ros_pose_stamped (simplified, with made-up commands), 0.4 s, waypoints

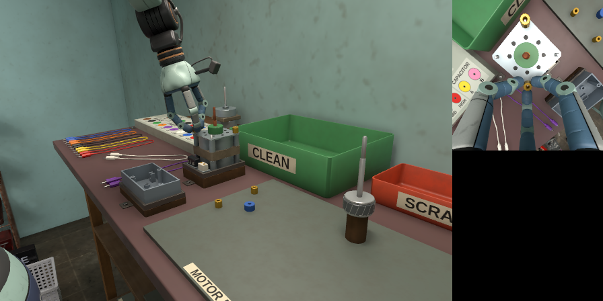R 460 213 124, 17 -18 -97, -96 -23 -13, 14, tips 0 -15 147, 14 7 147, -13 6 146. Base. Camera 93 -427 300, 55 77 -31, 80 -59 -5
pose: {position: {x: 0.4603, y: 0.2134, z: 0.1237}, orientation: {x: 0.773, y: -0.621, z: 0.127, w: 0.017}}
gripper: {position: 0.0142}
thumb: {thumb_x: 0.0000, thumb_y: -0.0155, thumb_z: 0.1468}
index: {index_x: 0.0136, index_y: 0.0070, index_z: 0.1465}
middle: {middle_x: -0.0130, middle_y: 0.0065, middle_z: 0.1460}
base: {forward: 0.0000, left: 0.0000, turn_left: 0.000}

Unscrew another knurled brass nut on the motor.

pose: {position: {x: 0.4601, y: 0.2130, z: 0.1237}, orientation: {x: 0.397, y: -0.907, z: 0.131, w: -0.046}}
gripper: {position: 0.0269}
thumb: {thumb_x: 0.0000, thumb_y: -0.0215, thumb_z: 0.1468}
index: {index_x: 0.0186, index_y: 0.0100, index_z: 0.1465}
middle: {middle_x: -0.0187, middle_y: 0.0105, middle_z: 0.1470}
